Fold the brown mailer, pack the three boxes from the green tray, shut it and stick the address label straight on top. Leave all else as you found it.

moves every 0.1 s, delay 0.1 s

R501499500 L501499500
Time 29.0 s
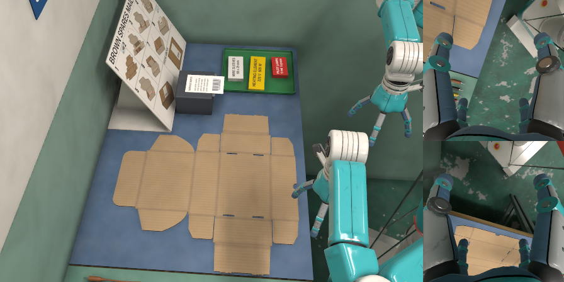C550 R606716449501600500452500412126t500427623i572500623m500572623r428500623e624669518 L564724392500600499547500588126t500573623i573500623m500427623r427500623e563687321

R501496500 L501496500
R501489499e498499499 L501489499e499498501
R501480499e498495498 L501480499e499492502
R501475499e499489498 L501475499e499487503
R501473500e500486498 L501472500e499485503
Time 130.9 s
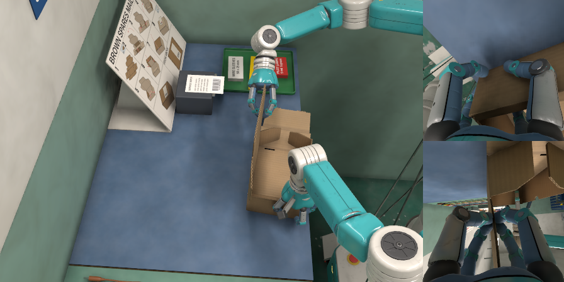C550 R535732469495555417559434453003t500492616i508500617m500508617r491500618e605694541 L552753405500600500401500484042t500527621i519500619m500472621r478500620e580684340

L503500502t500504502i511500504m500498502r492500503
L504499501t500502502i507500503m500497502r495500503
L504499501t500499501i498500501m500503500r502500501
L504498501t500493498i487500496m500511497r512500497
L504498500t500483493i476500489m500523490r524500489
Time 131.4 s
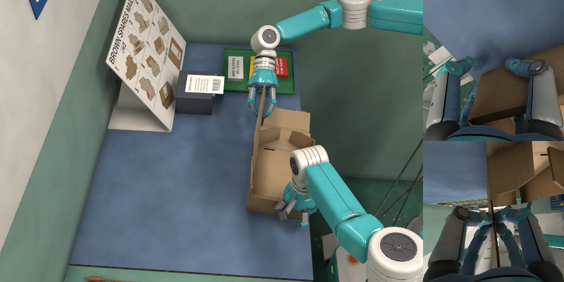C550 R535732469495555417559434453003t500492616i508500617m500508617r491500618e605694541 L553754405500600500401500483046t500530623i526500623m500471623r472500623e580684340

L504498500t500476488i469500481m500532482r532500481e500496499
L504497500t500475487i474500482m500534479r529500480
L503496502t500481490i483500489m500529482r521500486
L503497501t500483491i481500488m500529482r523500485
L503497501
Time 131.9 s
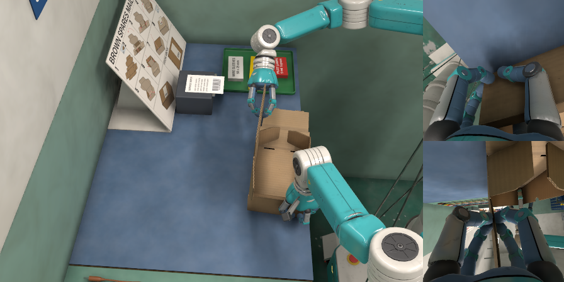C550 R535732469495555417559434453003t500492616i508500617m500509617r491500618e605694541 L555754405500600500401500483021t500517618i507500615m500482619r488500617e580683339

L503497501i482500486r525500483
L503496501m500528481
L503496501
hold
hold
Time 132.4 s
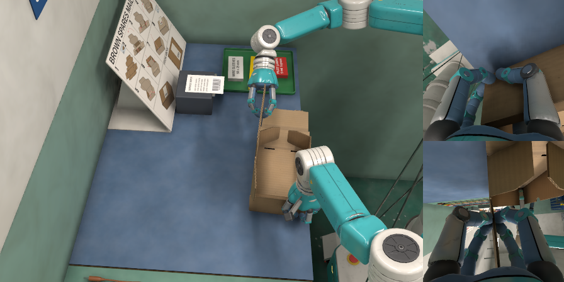C550 R535732469495555417559434453003t500492616i508500617m500508617r491500618e605694541 L556753405501600500401500483018t500514618i505500616m500483620r487500618e580683338

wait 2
Lt500489493i485500489m500525484r523500485
Lt500493496i490500493m500520489r518500490
L501500501t500495498i493500496m500516492r514500493
L501502501t500497499i496500498m500513494r511500495
L501502501t500498499i498500499m500511495r509500496
L500502500t500499499i499500499m500510495r508500496
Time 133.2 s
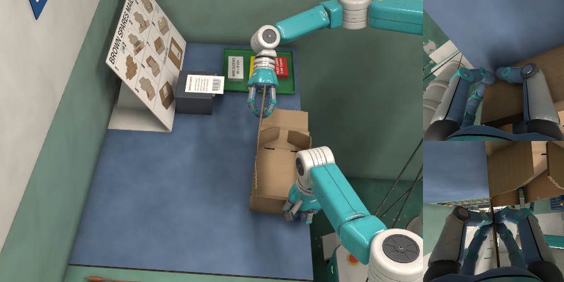C550 R535732469495555417559434453003t500492616i508500617m500509617r491500618e605694541 L556754405500600500401500483019t500515619i506500616m500482620r486500619e580683339

L500501500i500500499m500509496r507500497
Lt500501500i501500500m500508496r506500497
Lm500507497r505500498
Li501500501
Lt500501501i502500502m500505498r504500499
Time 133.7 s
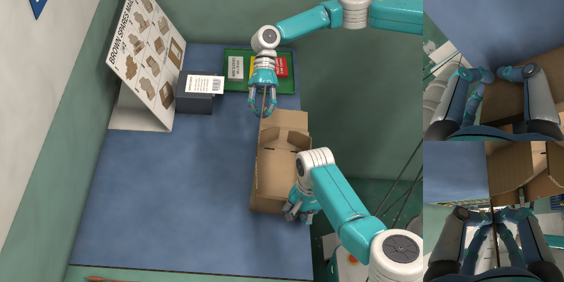C550 R535732469495555417559434453003t500492616i508500617m500509617r491500618e605694541 L556754405500600500401500483020t500516619i507500617m500482620r486500619e580683339

Lt500503502i504500503m500503499r502500500
Li505500502m500501499r500500501
Lt500504502i505500502m500501500r499500501
Lm500501500
Lt500500501i500500501m500504500r502500500
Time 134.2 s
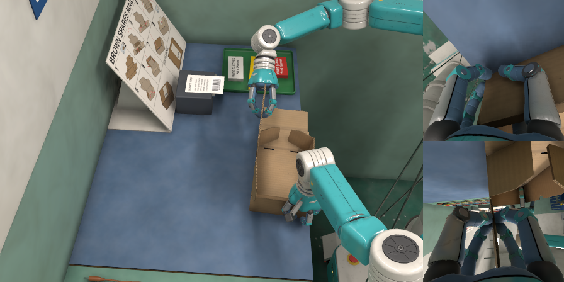C550 R535732469495555417559434453003t500492616i508500617m500509617r491500618e605694541 L556754405500600500401500484026t500519621i513500620m500480621r484500621e580684339

hold
Lm500504499
Lr501500500
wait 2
Lm500503499
Li501500500
Lt500503501i505500502m500499500r497500501
Lt500511502i515500503m500491501r487500502
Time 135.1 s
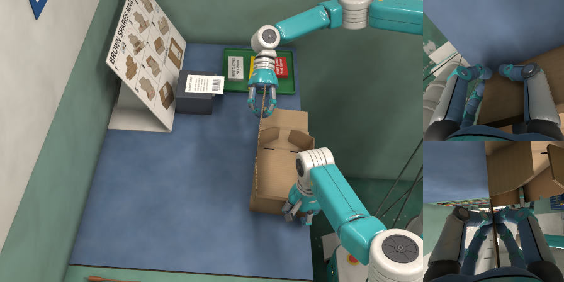C550 R535732469495555417559434453003t500492616i508500617m500508617r491500618e605694541 L556754405500600500401500484026t500519621i512500620m500480622r485500621e580684339

Lt500516502i521500503m500486502r481500502
Lt500514501i519500501m500487501r483500501
Lt500509500i512500500
Lt500503500
L501499500m500498500
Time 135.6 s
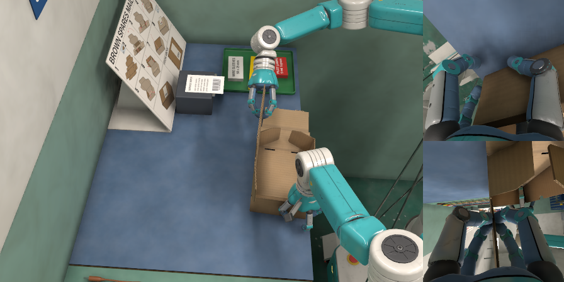C550 R535732469495555417559434453003t500492616i508500617m500508617r491500618e605694541 L556755405500600500401500484057t500536623i534500623m500466623r466500623e580684339

hold
hold
L501492500500495500500
L501483499500490500500
L501472499500490500500
L502464498502491500500
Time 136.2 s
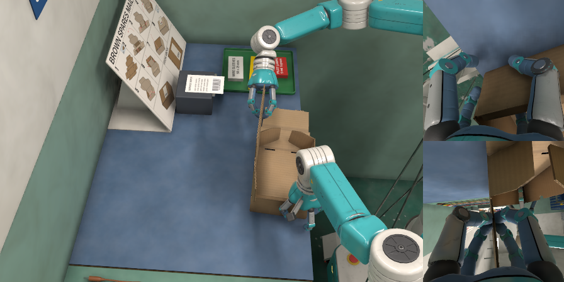C550 R535732469495555417559434453003t500492616i508500617m500508617r491500618e605694541 L556752405500600500403500477058t500536623i536500623m500465623r464500623e580682338

L502463497515491501500
L501470496530490501500
L502487492539489501500e531519437
L502502491542489502500e540531438
L503509492543488502500e545539447
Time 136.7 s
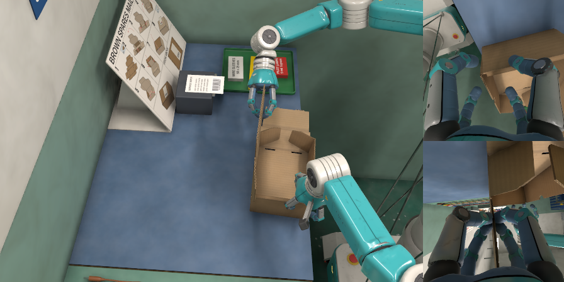C550 R535732469495555417559434453003t500492616i508500617m500508617r491500618e604694541 L557737404495589545409515460058t500536623i536500623m500465623r464500623e593685311

L503510492540489502500
L501511494525493501500
L500512497509497501500
L499510501
L499508500
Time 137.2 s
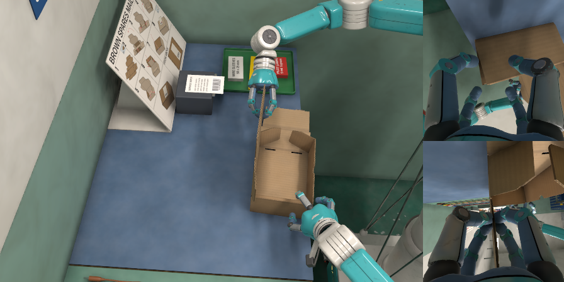C550 R535732469495555417559434453003t500492616i508500617m500508617r491500618e604694541 L557742401485560579414532460058t500536623i536500623m500465623r464500623e606698301

L497505500
L495502501
L496502501
L497502501
L498503500
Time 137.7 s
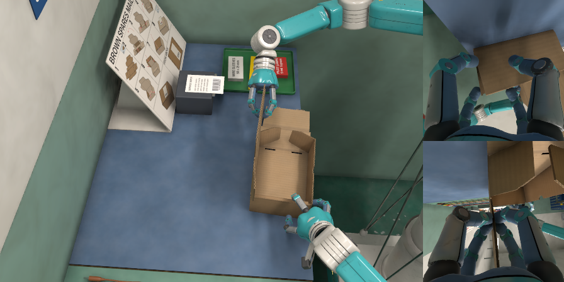C550 R535732469495555417559434453003t500492616i508500617m500508617r491500618e605694541 L555746402485560579414531460060t500536623i536500623m500463623r462500623e605701302

L499504500r503500500
Lm500502500r504500500
R500499500500499500500 Lr505500500
R498499500500497500500 Lm500502500r506500500
R496498500501495501500 Lm500502500r507500499
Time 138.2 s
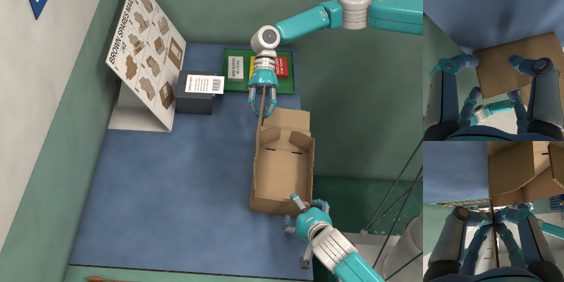C550 R535732469495555417559434453003t500492616i508500617m500508617r491500618e604694540 L555747402485560579414531460059t500536623i536500623m500463623r461500624e605701303

R495498500501494501500 Lr508500499
R496499501501494501500
Lr509500499
hold
R500498501 Lr510500498
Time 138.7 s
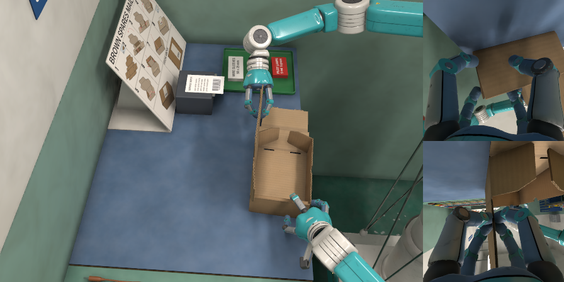C550 R533732469502556417564435458003t500492616i508500617m500508617r491500618e601694535 L554746402485560579414531460059t500536623i536500623m500464623r461500624e605701303

Lm500502500r510500498
Rm500478483r523500482 Lr511500498
Rt500505497i487500490m500486490r516500489 Lr511500498
Rt500493503i503500501m500503501r498500500 Lm500502499r512500498
Rt500483506i516500505m500516505r485500505
Rt500482506i519500506m500519506r482500505 Lr512500497
Rt500487504i518500505m500516505r484500505 Lr512500497
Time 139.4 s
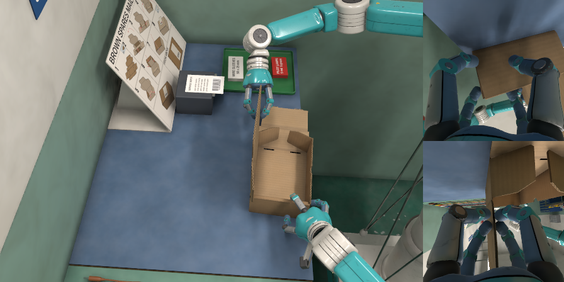C550 R533732469502556417564436458027t500478622i519500621m500519621r481500621e601694535 L554747402485560579414531460057t500536623i536500623m500465623r467500623e605701303

Rt500496501i508500502m500507502r493500502
Ri502500500 Lr504500499
Ri499500500 Lr502500500
Rm500499500 Lm500500501r500500501
Lr499500501
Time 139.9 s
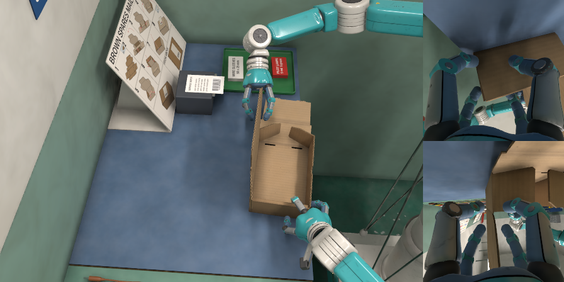C550 R533732469502556417564436458038t500474623i526500623m500526623r474500623e601694535 L554747402485560579414531460057t500536623i536500623m500465623r470500622e605701303

Lr498500500
Lr498500500
Lm500499500r496500500
Re500505499 Lr496500501
Re501512497
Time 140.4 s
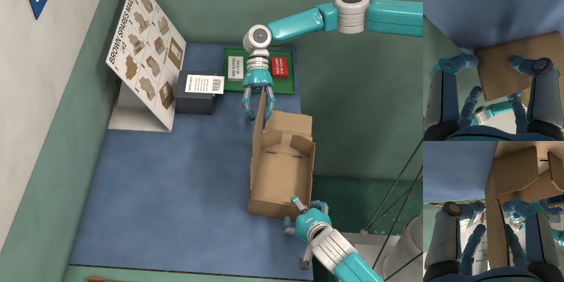C550 R533732469502556417564436458038t500474623i526500623m500526624r474500623e601694535 L554747402485560579414531460058t500536623i536500623m500465624r466500623e605701303

Re502517495
Re502518493 Lr499500500
Re502517492
Re502516492
Re501517491
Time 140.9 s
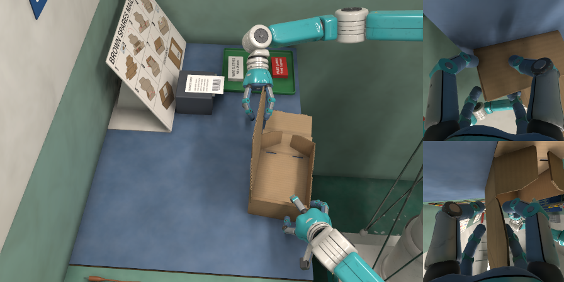C550 R533732469502556417564436458038t500474623i526500623m500526623r474500623e602703531 L554747402485560579414531460058t500536623i536500623m500464624r465500623e605701303

R501499500e501516490
Re501509493
hold
hold
hold
R506497517
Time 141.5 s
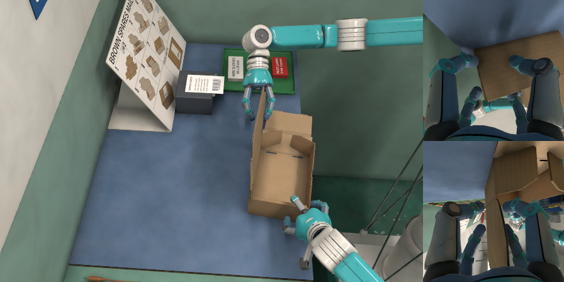C550 R533732469502556417564435458038t500474623i526500623m500526624r474500623e602708529 L554747402485560579414531460058t500536623i536500623m500464624r464500623e605701303

R512495535
R515494542
R515494538t500496500i504500500m500505500r496500500 L501496500t500504500i504500500m500496500r496500500
R517498526503501501500t500495500i505500500r495500500 L501486499499500499500t500506500i506500500m500494500r494500500
R519504513507503501500 L502474500495501498500
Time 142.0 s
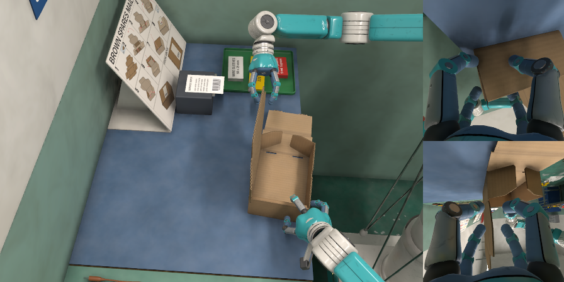C550 R538730485502556417564436458039t500473623i526500623m500526624r473500623e609708538 L554747402485560579414532460060t500537623i536500623m500464624r464500623e605701303

R520506508508505501500 L498474502486503495500
R520506507508505501500 L494480503477504490500
R520506507507504501500 L491483503472504488500e464464535
R520506507507504502500 L491483505472504489500e465466542
R520506507508504502500 L493485517478504492500e469476547
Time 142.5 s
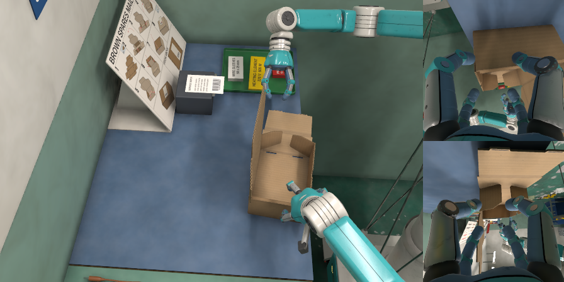C550 R550734491494568427561445443047t500469623i531500623m500530624r469500623e623711551 L552735403500585553416529453070t500542623i541500623m500459623r459500623e589683316

R520506507508504501500e519495517 L494489531485503495500e474486550
R520505507508504501500 L494492544492501498500e478493553
R519506507507504501500t500497500i503500500m500503500r497500500 L495494553496500500500e483496553
R515512502 L496495557e487498555
R509517498500501500500 L497496557499500500500e492499555
